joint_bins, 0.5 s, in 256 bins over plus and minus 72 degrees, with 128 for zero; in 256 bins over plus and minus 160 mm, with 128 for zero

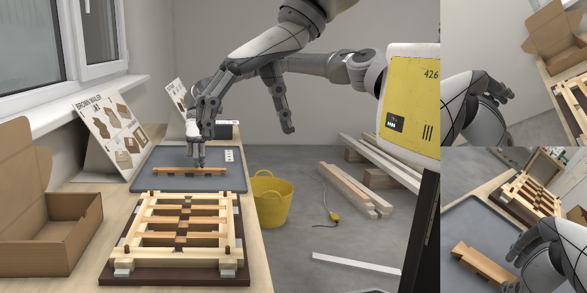R joints 59 82 -70 98 125 -54 -64, 581 -399 54, 0 0 -100, 21 98 0, 29, tips 15 28 134, 25 73 135, 7 73 135, -11 43 71. L joints 93 72 -66 106 -101 80 -123, 603 202 331, 0 0 -100, -100 0 0, 104, tips 9 10 133, 25 -112 135, 6 -113 135, -11 -113 131. Torso joints 614. Base. Camera 743 645 448, -21 -93 -31, -98 22 1

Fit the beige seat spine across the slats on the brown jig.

125 125 128 126 127 130 126 70 128 128 128 128 128 128 128 128 128 128 128 128 128 128 128 128 128 128 128 255 128 128 128 128 128 128 128 128 128 128 128 128 128 128 128 128
